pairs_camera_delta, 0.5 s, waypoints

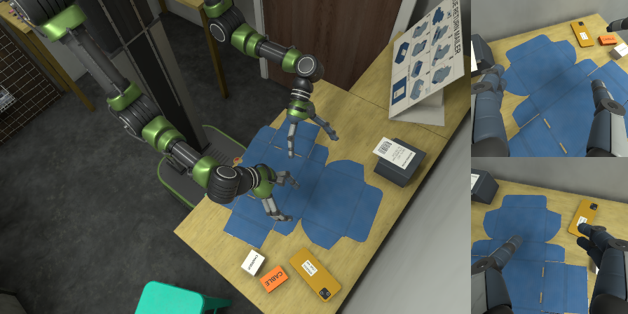R 157 127 944, 73 53 44, -35 84 -42, 84, tips 0 -51 145, 12 50 146, -12 50 146. L 244 -38 1046, 37 91 17, -92 38 -6, 126, tips 0 75 145, 12 -74 147, -12 -74 147. Base. Camera 1913, -14 -50 -86

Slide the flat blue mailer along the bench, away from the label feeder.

R: position x=+4 y=-9 z=+1 rotation rx=-0.5 ry=-0.2 rz=+0.2 grip=+1 thumb thumb_x=+0 thumb_y=+0 thumb_z=+0 index index_x=+0 index_y=+0 index_z=+0 middle middle_x=+0 middle_y=+0 middle_z=+0 | L: position x=+4 y=-8 z=+3 rotation rx=-0.5 ry=-0.2 rz=+0.1 | base forward=+0 left=+2 turn_left=+0.2
